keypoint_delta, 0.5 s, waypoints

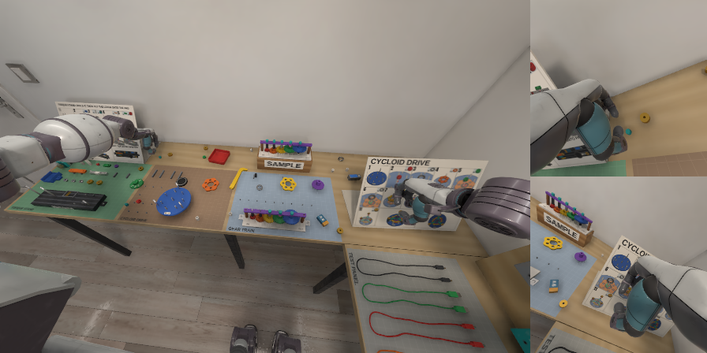R 425 496 279, 0 100 0, 14 0 99, 11, tips 24 36 133, 26 80 135, 9 54 93. L -603 648 740, 0 100 -1, 17 -1 -99, 10, tips 24 -36 133, 26 -80 136, 8 -54 93. Base. Head 9 50. Camera 708, 0 76 64, 100 0 0

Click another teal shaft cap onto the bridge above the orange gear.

R500500500499501495500501504t500500500i500500500m500500500 L499553498499500506501500497t500500500i500500500m500500500 B500500500
